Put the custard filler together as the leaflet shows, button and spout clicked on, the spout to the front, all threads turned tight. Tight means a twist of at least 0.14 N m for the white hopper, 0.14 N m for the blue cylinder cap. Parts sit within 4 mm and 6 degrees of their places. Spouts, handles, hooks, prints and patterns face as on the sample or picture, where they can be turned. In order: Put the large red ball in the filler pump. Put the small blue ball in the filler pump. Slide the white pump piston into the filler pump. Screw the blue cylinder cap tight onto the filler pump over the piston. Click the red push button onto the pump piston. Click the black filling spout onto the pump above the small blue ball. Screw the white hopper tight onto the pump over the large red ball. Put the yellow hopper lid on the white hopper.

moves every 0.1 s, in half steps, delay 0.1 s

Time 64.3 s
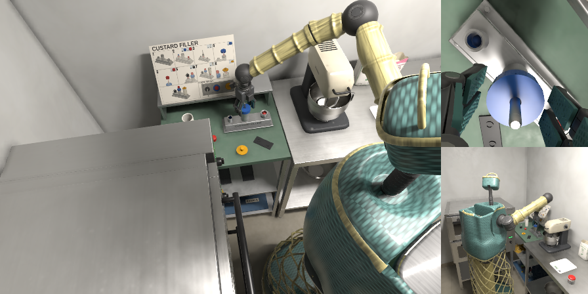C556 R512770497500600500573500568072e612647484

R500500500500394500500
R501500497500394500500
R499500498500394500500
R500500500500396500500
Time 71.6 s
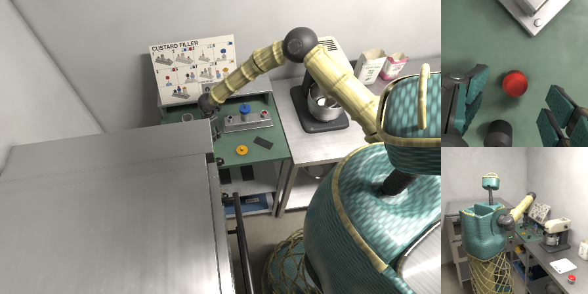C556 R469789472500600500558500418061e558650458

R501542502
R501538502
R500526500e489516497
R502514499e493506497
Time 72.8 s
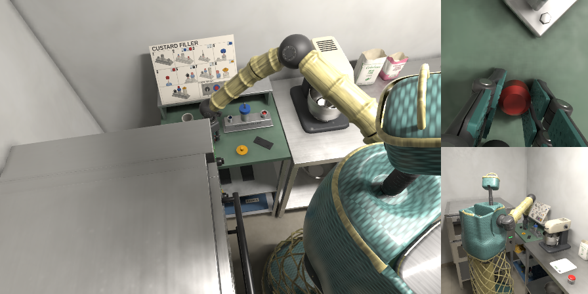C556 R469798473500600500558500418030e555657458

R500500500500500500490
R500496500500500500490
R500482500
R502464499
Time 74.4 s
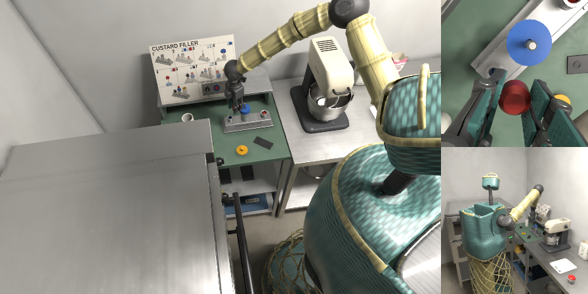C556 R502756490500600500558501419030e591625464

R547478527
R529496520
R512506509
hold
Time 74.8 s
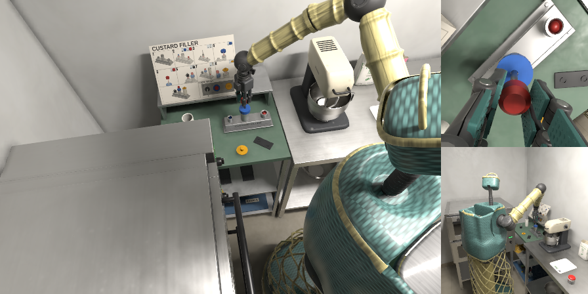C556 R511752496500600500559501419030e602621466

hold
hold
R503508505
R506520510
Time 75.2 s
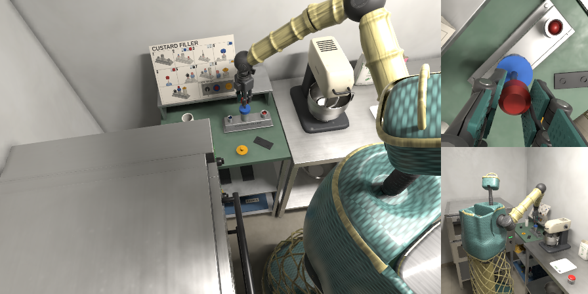C556 R511752495500600501559501419030e602621466

R504522507
R501516502
R499512498
R501514497
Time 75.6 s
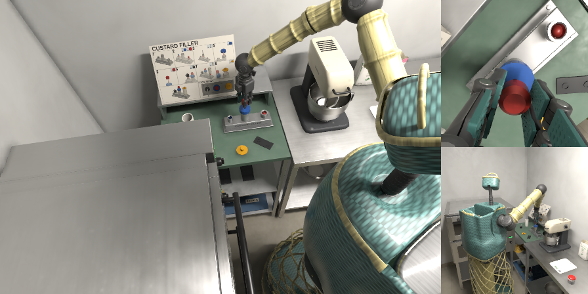C556 R512756497500600500559500419030e602623467

R500516500
R500516500
R500510500
hold
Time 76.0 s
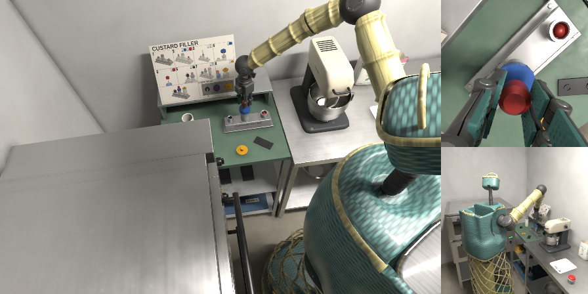C556 R512759497500600501559501419030e601625468

hold
R500514500
R500520500
R501526497
R499530498
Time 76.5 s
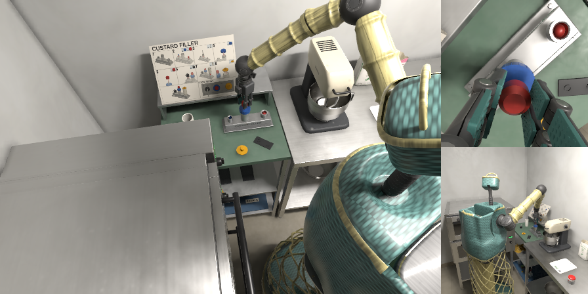C556 R512759497500600501559501419030e601625468

R499534498
R502536499
hold
hold
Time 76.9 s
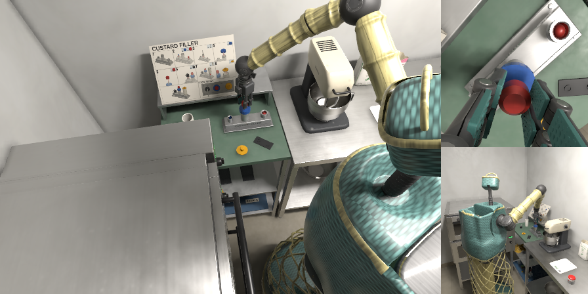C556 R512759497499600501559501419030e600625468

R499524498
R499514498
R499508498
R501506497
hold
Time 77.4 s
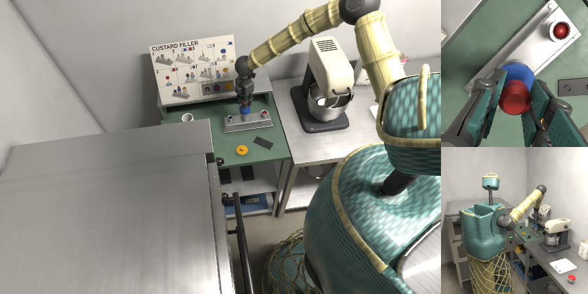C556 R512759497500600501559501419030e600625468

hold
R500506500497500499532
hold
R501506497500500500500
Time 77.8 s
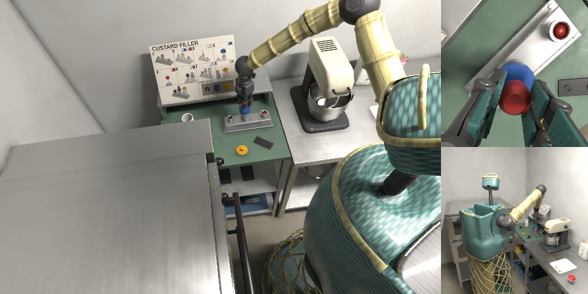C556 R512759497500600501559501419030e601625468

hold
R499498498
hold
hold
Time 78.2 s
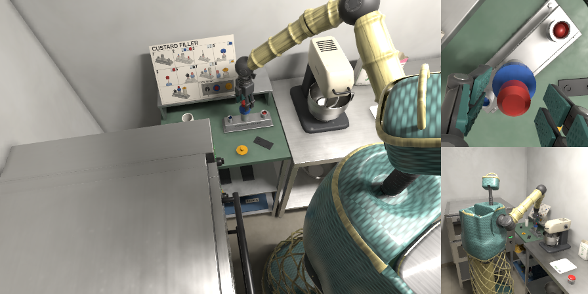C556 R512760497500600501559501419062e600625468

hold
hold
hold
R500480500500500500506
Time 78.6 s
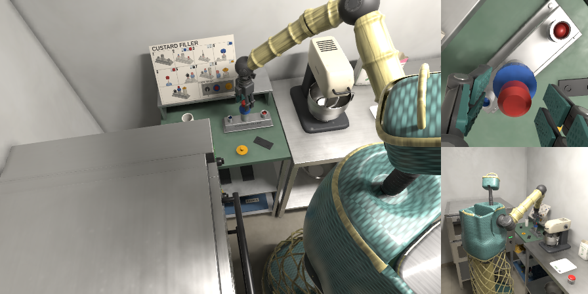C556 R512760497500600501559501419062e600625468

R499460498
R491442494500494500500
R479440485500486500500
R461466475500476500500
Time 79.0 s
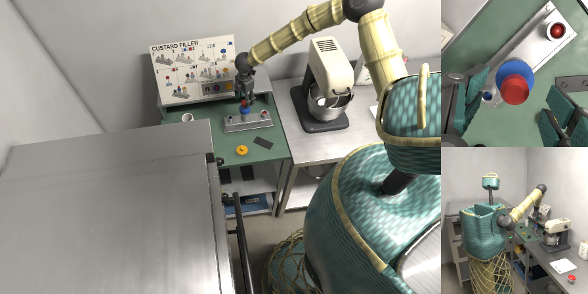C556 R512752496500600501560501420068e603622467

R447502467499466498500
R438524465499462498500
R438530465500462500500
R440528464501462502500
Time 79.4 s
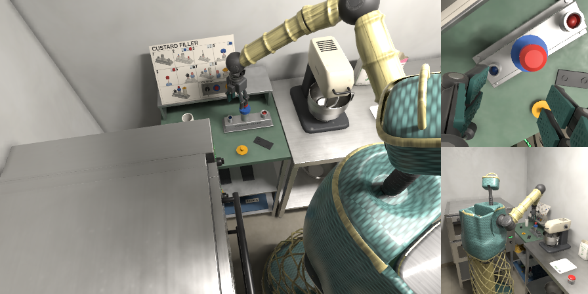C556 R501750490500600500577500436068e597624466

R440526464501462502500
R440528464500462500500
R440530464500462500500
R440528464498462501500e453534496
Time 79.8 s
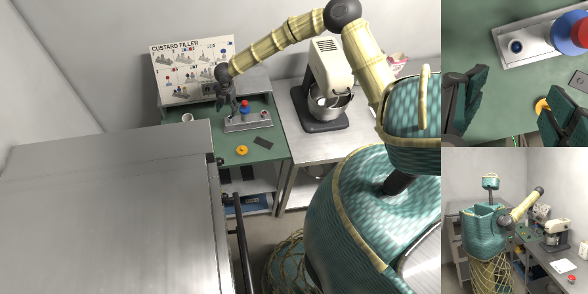C556 R488756482500600501592500461068e587632467

R442528463498462501500e452536494
R442528463501462502500e455538495
R440530464501462502500
R440528464500462500500
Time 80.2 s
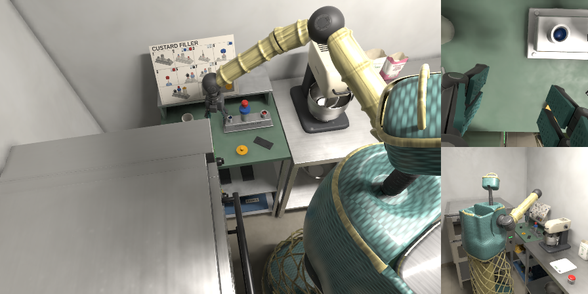C556 R475762474500600500599500489068e577640466

R442528463500462500500
R442528463501462502500
R440528464501462502500
R441532466500464500500
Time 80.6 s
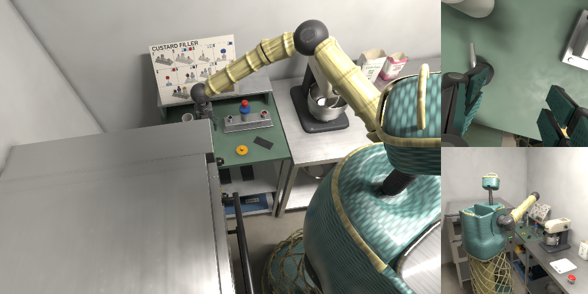C556 R462769466500600500598500519068e566650464

R447536467500466500500
R462536476501476502500
R480530487501486502500
R492516495
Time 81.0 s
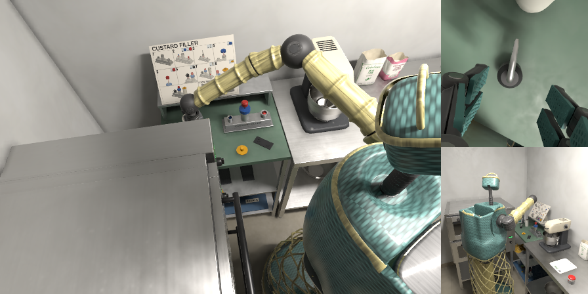C556 R451776460501600500591499542068e557660461

R499506498
hold
hold
R500514500
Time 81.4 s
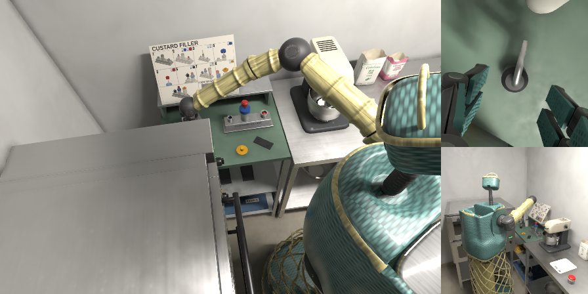C556 R450779459500600500590500544068e555662461

R500532500
R502546499
R500548500
R500552500
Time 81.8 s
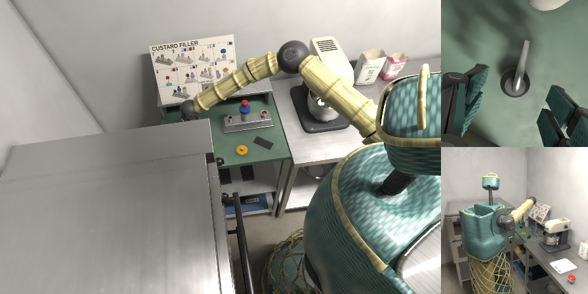C556 R450784459500600500590500544068e554666461

R500550500e489528497
R502544499e488522496
R502534499
R500518500500502500500
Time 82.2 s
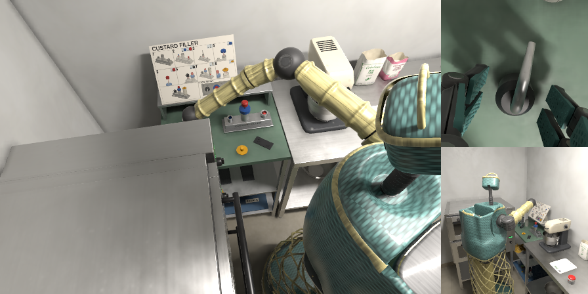C556 R450795459500600500590500544068e552673461

hold
hold
hold
R500500500500500500460
R500500500500500500460
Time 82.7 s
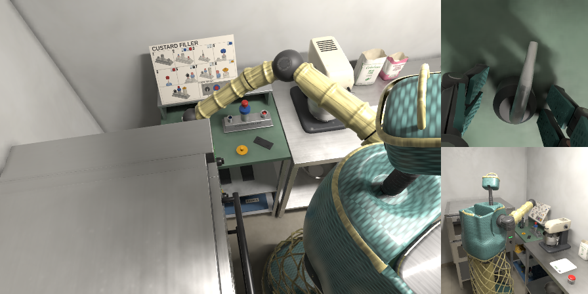C556 R450798459500600500590500543068e551674461

R502500499500500500460
R502498499500500500460
R500500500498500501490
R500500500498500501490
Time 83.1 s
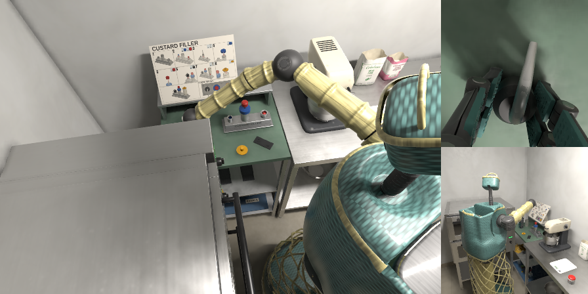C556 R450798459500600500590500543039e551674461

R500490500500500500490
R500474500
R505456504500490500500
R514446515500472500500
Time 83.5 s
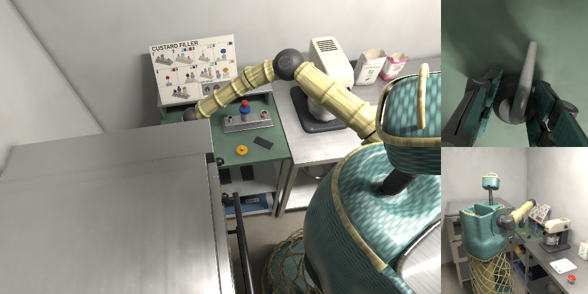C556 R450795459500600500590500543039e552673461

R526448526500450500500
R534464536500432500500
R539476540500422500500
R540480541500418500500
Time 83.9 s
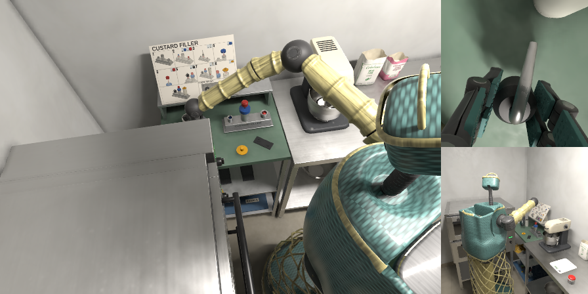C556 R455785465499600500570500571039e560668467

R540480541500418500500e549500533
R541480543501418497500
R538478542502418499500
R539480540500418500500
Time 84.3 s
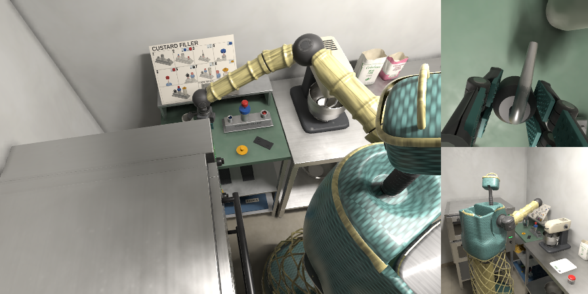C556 R464781474500600500515500599039e571668475

R540480541499418498500
R541480543499418498500
R540480541500418500500
R540480541500418500500
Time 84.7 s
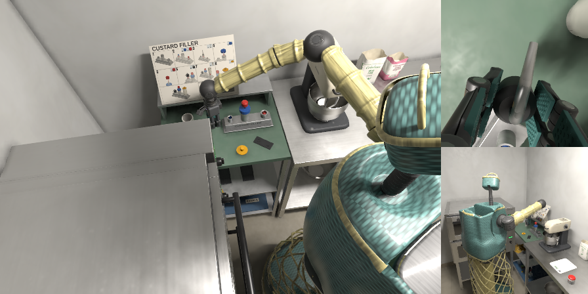C556 R472776483500600500455500589039e583670481

R540480541500418500500
R540480541500416500500
R538482538500420500500
R539488532502430499500
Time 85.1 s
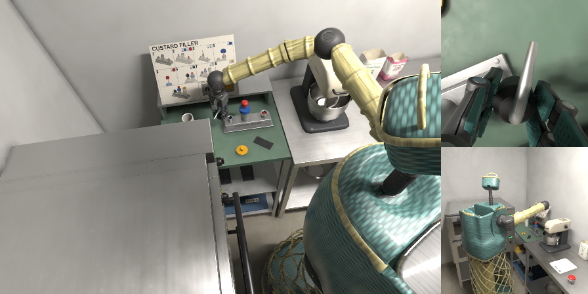C556 R481772492499600500411500546039e594672486

R534498521502446499500
R526508505500466500500
R517512497500484500500
hold
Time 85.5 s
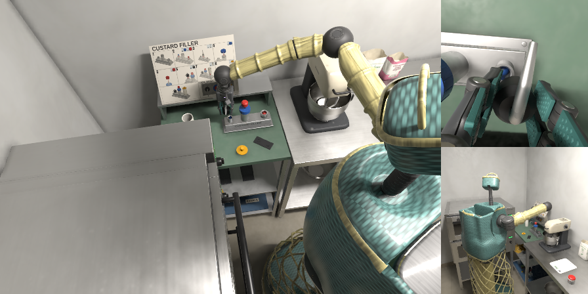C556 R489771497499600500400499507039e602673489

hold
R500498500
hold
hold
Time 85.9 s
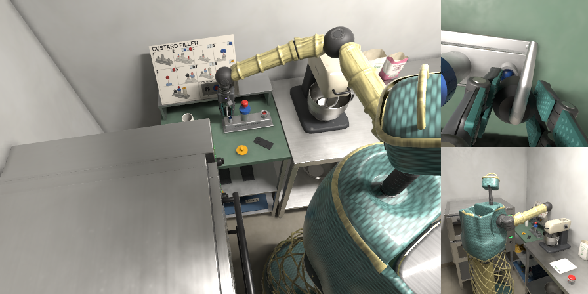C556 R489772497500600500400500505039e603674489

R506508494499494498500
R514518489499488498500
R515526491500488500500
R510526494500490500500
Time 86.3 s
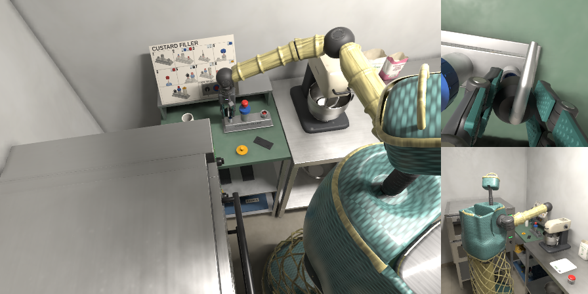C556 R491774496500600500400500500039e604675490

R506522494
R501516497
R499512498
R500512500
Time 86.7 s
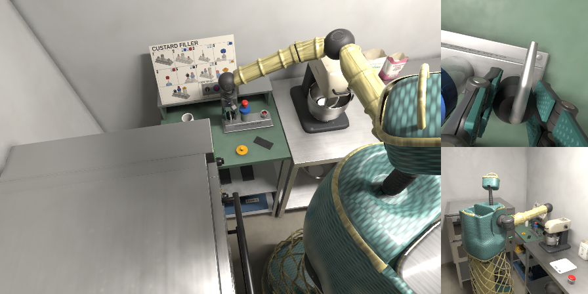C556 R492779495500600500400500496039e604677490

R500514500
R500516500
R500518500
R500516500
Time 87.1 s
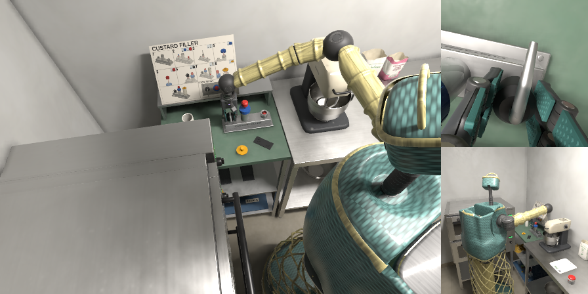C556 R492782495500600500400500496039e603679490

R502508499
hold
hold
R500514500500500500500
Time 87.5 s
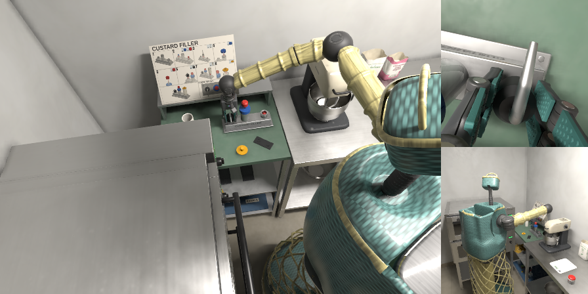C556 R492783495500600500400500496039e603679491

R500520500
R500526500
R500532500
R500536500
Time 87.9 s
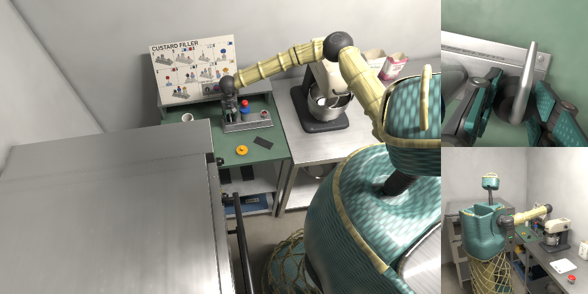C556 R492783495500600500400500496039e603679491

R501536502
R501538502
R501536502
R501524502
R501512502
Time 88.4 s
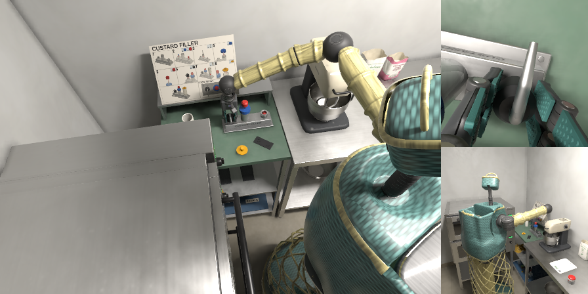C556 R492784495500600500400500496039e603680490

R500504500
R500496500
R500494500
hold
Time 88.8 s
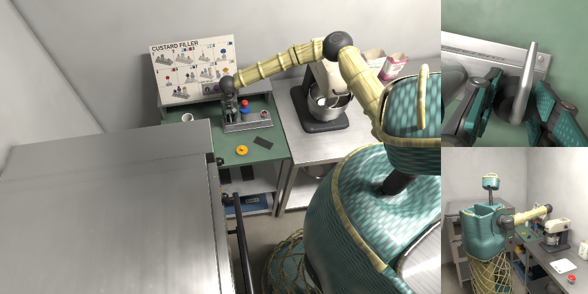C556 R492784495500600500400500496039e603679491

hold
R500494500500500500511
hold
hold
hold
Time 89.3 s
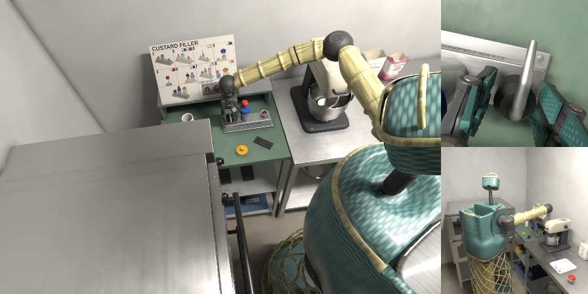C556 R492783495499600500400499496050e604679491

hold
hold
hold
R500482500
R500462500
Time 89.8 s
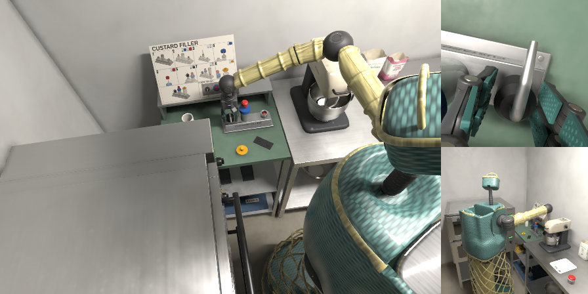C556 R492783495500600500400500496050e604679491

R497436499
R489422497500496500500
R459424495500488500500
R426442491499478498500
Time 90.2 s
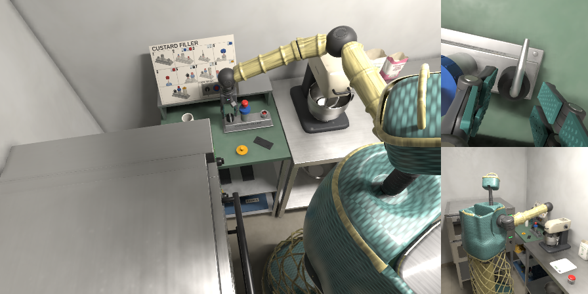C556 R492770495499600500400499495050e605672490

R405464491499472498500
R394476488500470500500
R395482490503470501500
R397484489503468501500
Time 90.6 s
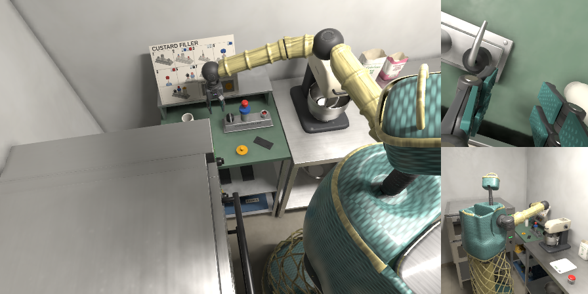C556 R473761493500600499403500476050e589673484

R397484489501468502500
R395486490501470502500
R402492490501472502500
R414496490501474502500
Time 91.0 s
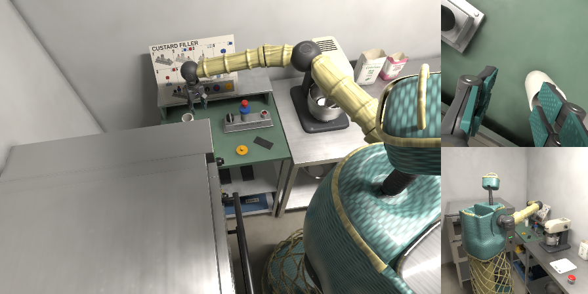C556 R450757491500600499411500454050e567678474

R442508494503482501500
R467516497503490501500
R488514500
hold
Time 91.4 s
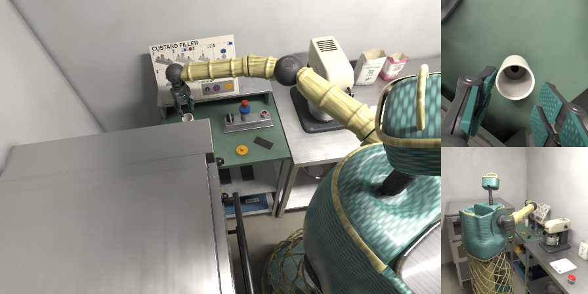C556 R437758489501600499419500442050e553684464

R501500502
hold
R500502500500500500534
R500514500
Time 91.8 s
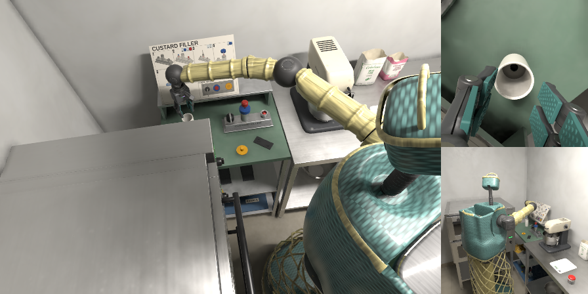C556 R436759489500600500419500441050e553684464

R500530500
R500544500
R502550499
R502552499
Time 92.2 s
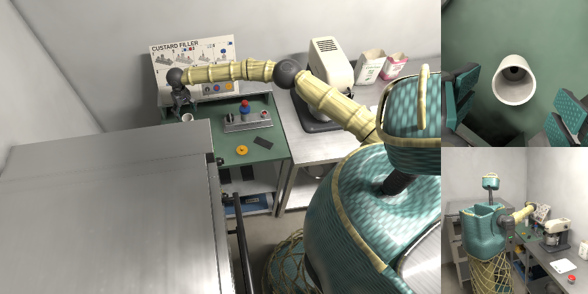C556 R436765489500600500419500441084e552688464

R503550501
R502544499
R500534500
R500518500
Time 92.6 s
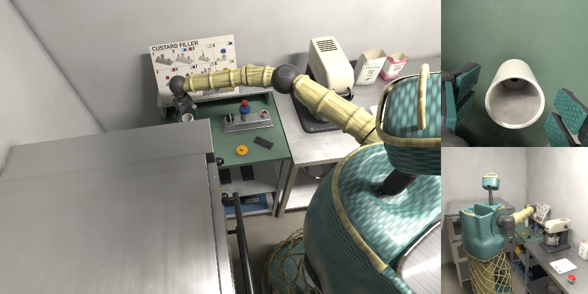C556 R437776489500600500419500441084e552694464

hold
hold
hold
R500500500501500502467
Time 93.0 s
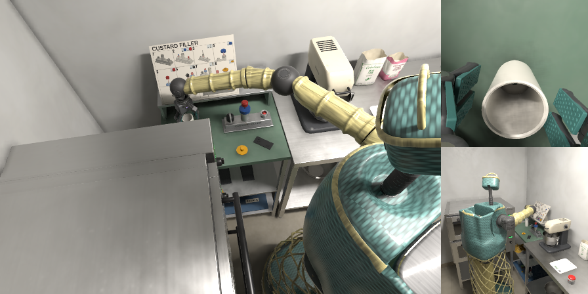C556 R437778489500600500419500441084e551695464

hold
R500498500500500500500
hold
hold
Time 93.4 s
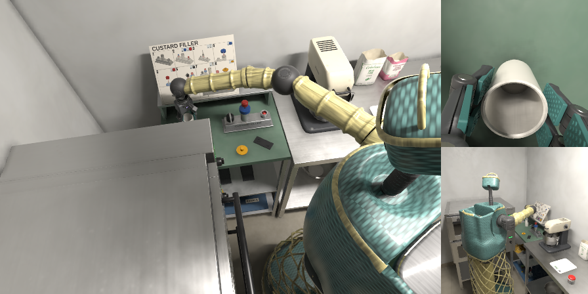C556 R437778489500600500419500441057e552695464

hold
R500488500500500500493
R500470500500500500504e500478500
R507446500500498500500e514458508
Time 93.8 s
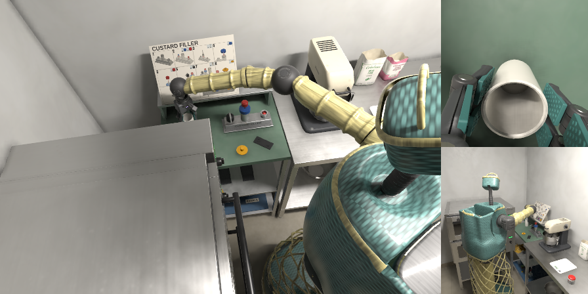C556 R436777489500600500419500441057e552695464

R522422501500496500500
R547416504500492500500
R572426507499488498500
R588436509497486499500
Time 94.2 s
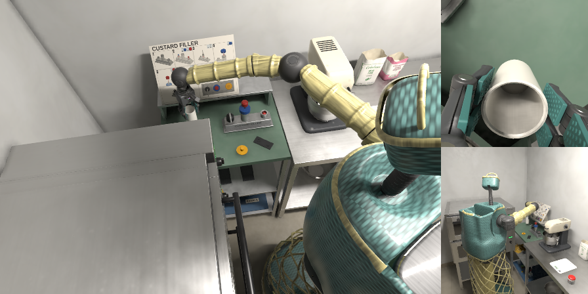C556 R443761490499600501422500438057e558683469

R595440509497486499500
R597442508499486498500
R597444508499484498500
R595444509499484498500
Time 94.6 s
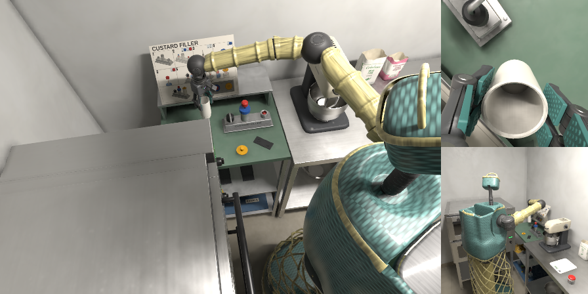C556 R464748492499600501429500430057e580671480

R596444511499484498500
R598442510498484497500
R598442510496484498500
R598446510497484499500
